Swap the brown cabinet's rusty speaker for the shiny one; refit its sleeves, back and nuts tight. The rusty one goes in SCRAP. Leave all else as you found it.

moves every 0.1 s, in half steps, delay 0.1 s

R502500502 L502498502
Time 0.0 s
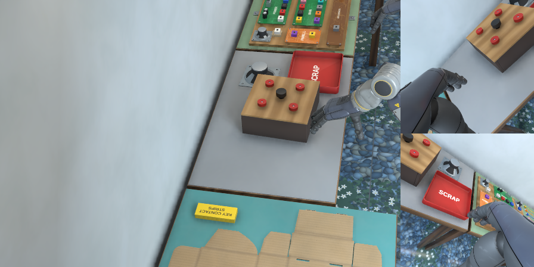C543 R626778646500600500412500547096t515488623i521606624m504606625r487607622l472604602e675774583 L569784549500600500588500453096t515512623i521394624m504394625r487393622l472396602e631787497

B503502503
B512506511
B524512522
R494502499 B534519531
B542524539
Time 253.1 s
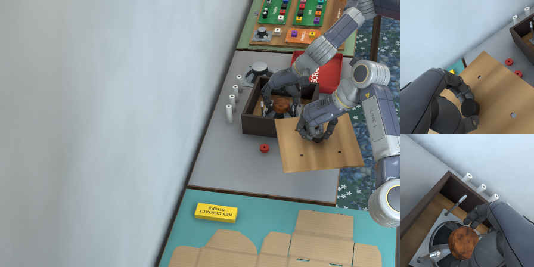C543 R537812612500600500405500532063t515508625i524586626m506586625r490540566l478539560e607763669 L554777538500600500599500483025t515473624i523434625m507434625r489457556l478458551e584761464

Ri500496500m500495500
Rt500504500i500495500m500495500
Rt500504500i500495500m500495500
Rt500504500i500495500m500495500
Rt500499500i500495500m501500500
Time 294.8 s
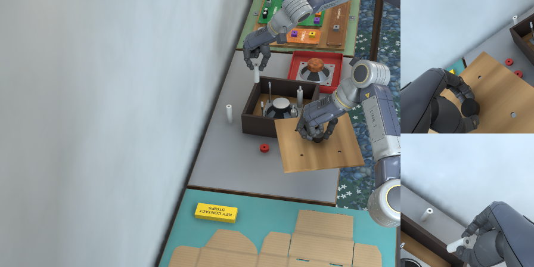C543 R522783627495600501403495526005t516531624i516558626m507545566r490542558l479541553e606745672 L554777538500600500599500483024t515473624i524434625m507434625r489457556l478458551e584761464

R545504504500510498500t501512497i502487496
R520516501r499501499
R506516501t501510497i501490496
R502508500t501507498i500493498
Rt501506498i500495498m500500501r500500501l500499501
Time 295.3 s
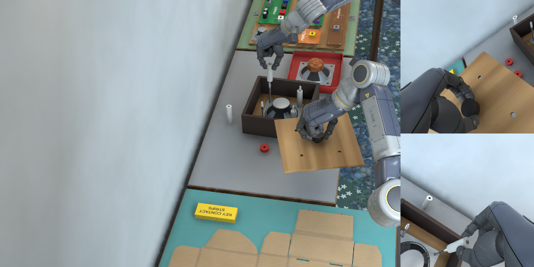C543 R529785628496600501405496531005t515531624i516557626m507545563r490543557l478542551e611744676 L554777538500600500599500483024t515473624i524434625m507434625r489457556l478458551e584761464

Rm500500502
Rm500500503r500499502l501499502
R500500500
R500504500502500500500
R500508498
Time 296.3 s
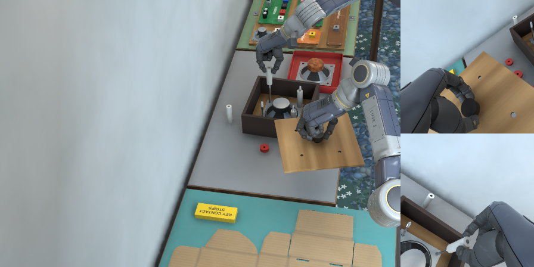C543 R529789627497600502405496531005t516531624i516559626m507545566r490542559l479541553e610746676 L554777538500600500599500483024t515473624i524434625m507434625r489457556l478458551e584761464

R502500500
hold
hold
hold
R502506502
R504518501
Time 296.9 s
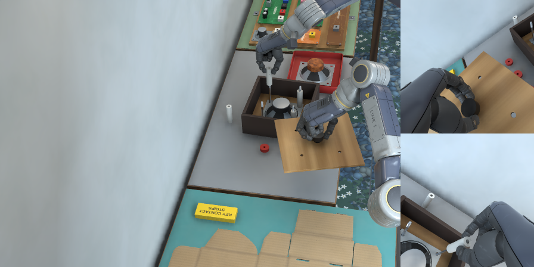C543 R529789627497600502405496531005t516531624i516559626m507545566r490542559l479541553e610746676 L554777538500600500599500483024t515473624i524434625m507434625r489457556l478458551e584761464

R504532499502500502500e500512498
R502540500e500514498
R502546500e499522496
R502548502e502526498
R502544500e502522498
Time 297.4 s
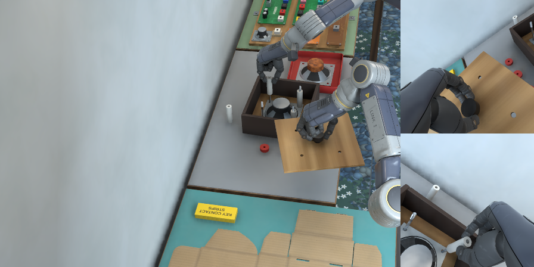C543 R529800627496600503405495531005t516531624i516558626m507545566r490542559l479541553e611750676 L554777538500600500599500483024t515473624i524434625m507434625r489457556l478458551e584761464

R502536500
R502524500
R504516499
Rt499506499i501493498
R502500500
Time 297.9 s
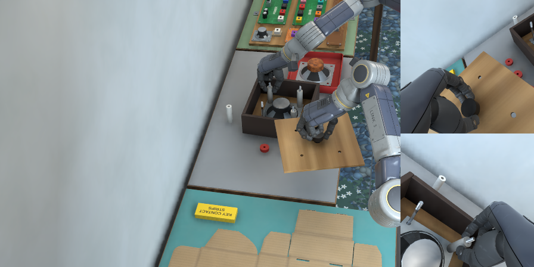C543 R529808627496600503405495531005t516531624i516558626m507545566r490542559l479541553e612755675 L554777538500600500599500483024t515473624i524434625m507434625r489457556l478458551e584761464

hold
hold
Rt500505499i500495499
R502498502t500501500i500498500
Rt500499500i500501500
R502496500t500498500i500502500
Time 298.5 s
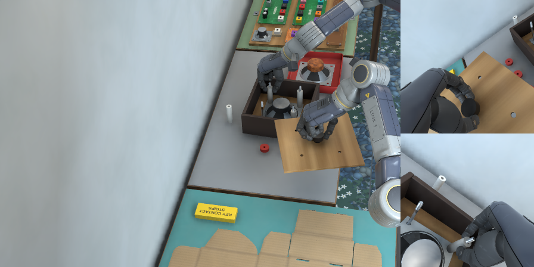C543 R529807627496600503405495531006t515530625i516559626m507545566r490542559l479541553e612755675 L554777538500600500599500483024t515473624i524434625m507434625r489457556l478458551e584761464

R502488500t500497500i500503500
R502476500t500496500i499504500
R502458500t500495500i499508499m500500502r500499503l500499502
R498444498t500498500m499501503r500499505l500499504e492472499
R480448489500496500500m499501503e481466491
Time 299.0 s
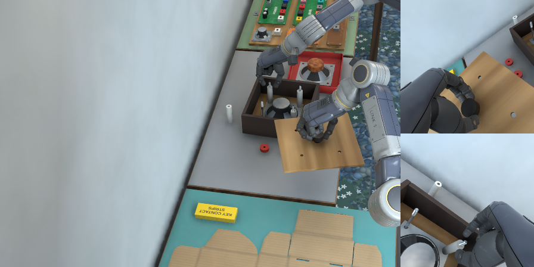C543 R529801627496600503405495531015t515525625i515566625m507545568r490541561l478540555e611753676 L554777538500600500599500483024t515473624i524434625m507434625r489457556l478458551e584761464

R458460478500490500500m500500502r500499503l501500503
R439484468498486498500m500500502r500500502
R424506462498482500500m500500502r500500502l500500502
R418516461500480500500m500500502
R420516461500482500500e452502442
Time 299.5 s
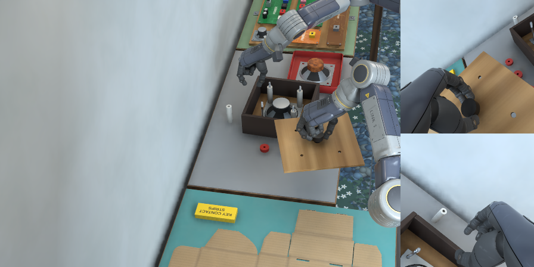C543 R513796620497600502402496519017t515525625i515569625m506545571r490540566l478539559e602749668 L554777538500600500599500483024t515473624i524434625m507434625r489457556l478458551e584761464

R432514465498484502500
R446510473498488502500m500499501
R463506483500492502500
R478504489500494502500m500499501
R491502495m500500501
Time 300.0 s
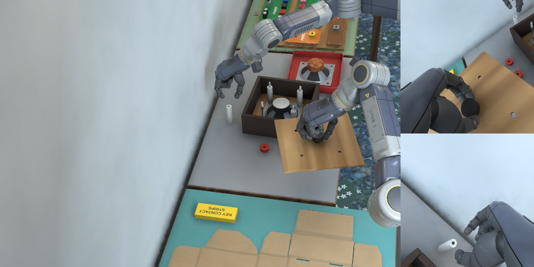C543 R497799612497600501400497507016t515525625i515569625m507544573r490540566l478539559e592750655 L554777538500600500599500483024t515473624i524434625m507434625r489457556l478458551e584761464

Rm500500501
hold
hold
R502510502
R502524500
R502536500
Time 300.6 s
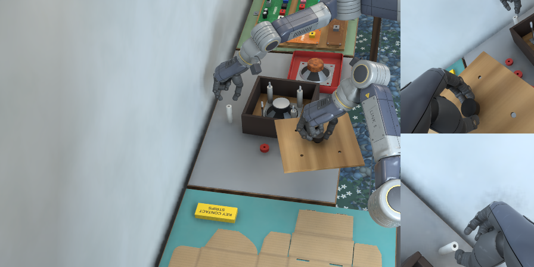C543 R497801612496600501400496506016t515525625i515569625m507544574r490540566l478539559e591751653 L554777538500600500599500483024t515473624i524434625m507434625r489457556l478458551e584761464

R504544499
R504538499
R502526500e501510496
R502512502e500500498
hold
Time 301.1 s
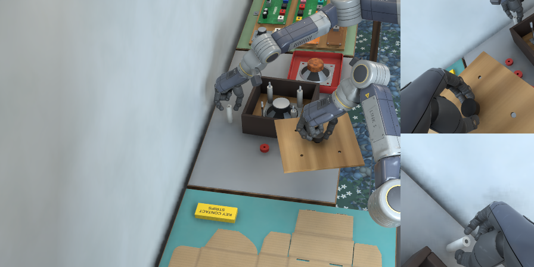C543 R497811611496600501400496506016t515525625i515569625m507544574r490540566l478539559e592756653 L554777538500600500599500483024t515473624i524434625m507434625r489457556l478458551e584761464

hold
R502498500
Rt500505500i500496500
Rt500506500
Rt500506500i500495500
Rt500505500i500495500
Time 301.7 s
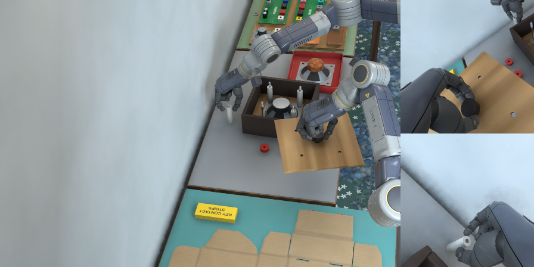C543 R497811612496600501400496506010t515530625i515566625m507544574r490540566l478539559e592756653 L554777538500600500599500483024t515473624i524434625m507434625r489457556l478458551e584761464

Rt500505500i501495500
Rt500505500i501495500
Rt500503499i500497499
Rt501507498i501493498m500500499r500500499l501500499
Rt501511496i501490496m500500497r500500497l501500497
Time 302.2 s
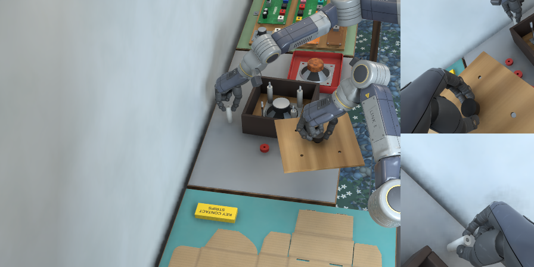C543 R497811612496600501400496507005t515533625i515562626m507544574r490540566l478539559e592756653 L554777538500600500599500483024t515473624i524434625m507434625r489457556l478458551e584761464

Rt501512496i502489497
Rt501512496i502489497m500500497r500500497l501500497
R502490500i502489497m500500497r500500497
R504478499m500500497l500500498
R506460499m500500497r500500497l500500498
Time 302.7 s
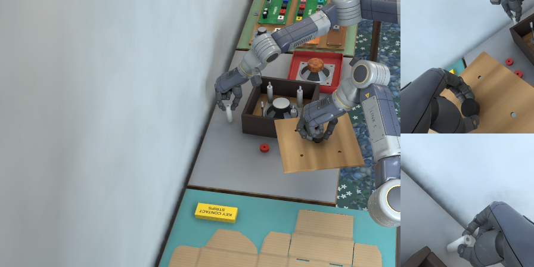C543 R496809611496600501400496507003t514535624i516561625m507544569r490540561l479540555e592755653 L554777538500600500599500483024t515473624i524434625m507434625r489457556l478458551e584761464

R510446501
R520434497498502500500m500500497r500501497l500501498
R531430494500504500500e506462517
R547434487500514500500t503511496m500500497r500501498l500501498
R562440483500522500500
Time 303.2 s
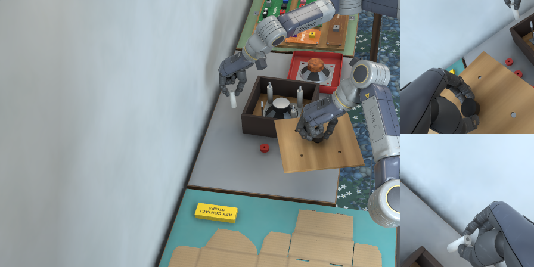C543 R502793610496600500401496510003t514535624i516561625m507544565r490541558l478541552e593748656 L554777538500600500599500483024t515473624i524434625m507434625r489457556l478458551e584761464

R574448482500524500500
R578458481500524498500t503511497m500501499r500501499l500501499
R566478483500520498500e503482504
R549498487500514500500e500490500
R527510494
